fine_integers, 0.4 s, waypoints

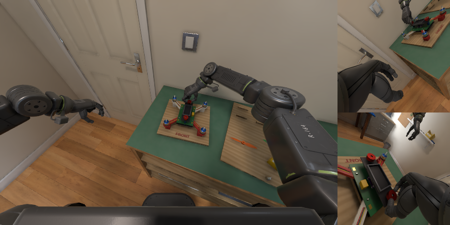R 602 -117 96, 0 0 -100, -17 98 0, 11, tips 14 22 91, 14 55 92, 5 37 62, -8 33 56, -18 33 50. L 429 317 172, 0 0 -100, -87 50 0, 32, tips 13 -17 104, 20 -62 105, 5 -62 105, -8 -34 55, -18 -32 50. Base. Head 0 50. Camera 131 1 561, 64 0 -77, 0 -100 0
60166,-11720,9596,2744,-31271,-30,1106,1448,2217,9066,1444,5494,9179,546,3672,6185,-833,3338,5567,-1800,3257,4969,42863,31677,17231,-15745,27146,-6,3237,1280,-1670,10415,2029,-6151,10519,487,-6183,10491,-847,-3372,5547,-1805,-3246,5005,0,0,0,16,8709

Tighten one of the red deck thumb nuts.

60220,-11904,9553,-3812,-31132,150,0,1547,3575,8437,1760,4148,8433,546,3672,5885,-834,3338,5267,-1700,3257,4769,42888,31717,17205,-15746,27148,-5,3244,1291,-1651,10416,2030,-6112,10515,484,-6187,10488,-848,-3375,5561,-1803,-3235,4937,-5,-2,-1,13,8708
